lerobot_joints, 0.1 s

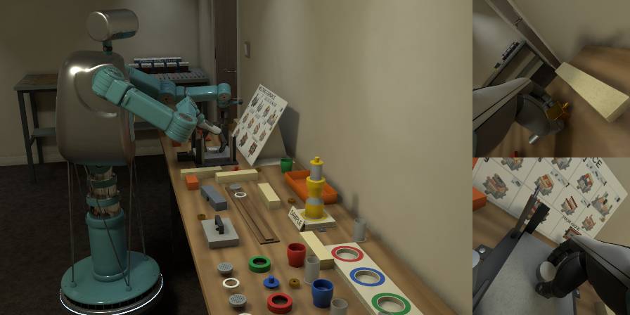R joints 66 26 -81 112 23 -97 94, 482 -79 41, 2 4 -100, 96 -27 1, 49, tips 15 14 124, 21 79 125, 4 79 125. L joints 64 14 -33 46 -2 -97 92, 630 357 25, -1 0 -100, -11 -99 0, 24, tips 15 -26 124, 21 -65 125, 4 -65 125. Torso joints 291. Base. Camera 103 -2080 699, 22 92 -32, 97 -24 -1
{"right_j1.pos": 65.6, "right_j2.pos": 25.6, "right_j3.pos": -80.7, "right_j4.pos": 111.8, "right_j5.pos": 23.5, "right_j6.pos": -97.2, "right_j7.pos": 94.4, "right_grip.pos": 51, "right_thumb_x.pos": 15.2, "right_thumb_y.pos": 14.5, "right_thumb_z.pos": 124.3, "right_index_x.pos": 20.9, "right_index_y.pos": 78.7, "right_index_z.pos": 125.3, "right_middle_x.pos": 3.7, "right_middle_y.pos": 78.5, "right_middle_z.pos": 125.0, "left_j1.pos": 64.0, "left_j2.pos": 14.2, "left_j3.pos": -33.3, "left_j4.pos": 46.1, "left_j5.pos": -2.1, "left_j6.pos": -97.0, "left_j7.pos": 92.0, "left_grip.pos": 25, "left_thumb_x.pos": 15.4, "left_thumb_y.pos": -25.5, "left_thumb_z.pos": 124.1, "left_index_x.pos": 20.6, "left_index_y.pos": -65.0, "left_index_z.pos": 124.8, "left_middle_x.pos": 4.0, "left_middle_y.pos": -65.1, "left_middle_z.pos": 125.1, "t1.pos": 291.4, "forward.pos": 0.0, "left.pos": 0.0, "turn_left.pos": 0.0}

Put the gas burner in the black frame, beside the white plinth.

{"right_j1.pos": 65.8, "right_j2.pos": 25.7, "right_j3.pos": -80.3, "right_j4.pos": 112.2, "right_j5.pos": 23.9, "right_j6.pos": -97.6, "right_j7.pos": 94.3, "right_grip.pos": 53, "right_thumb_x.pos": 15.1, "right_thumb_y.pos": 14.8, "right_thumb_z.pos": 124.3, "right_index_x.pos": 21.2, "right_index_y.pos": 79.7, "right_index_z.pos": 125.5, "right_middle_x.pos": 3.5, "right_middle_y.pos": 81.2, "right_middle_z.pos": 125.8, "left_j1.pos": 64.0, "left_j2.pos": 14.4, "left_j3.pos": -33.1, "left_j4.pos": 47.1, "left_j5.pos": -2.0, "left_j6.pos": -97.9, "left_j7.pos": 91.8, "left_grip.pos": 10, "left_thumb_x.pos": 17.1, "left_thumb_y.pos": -47.4, "left_thumb_z.pos": 117.3, "left_index_x.pos": 20.0, "left_index_y.pos": -51.8, "left_index_z.pos": 120.3, "left_middle_x.pos": 4.1, "left_middle_y.pos": -56.3, "left_middle_z.pos": 122.2, "t1.pos": 291.4, "forward.pos": 0.1, "left.pos": 0.1, "turn_left.pos": 0.0}
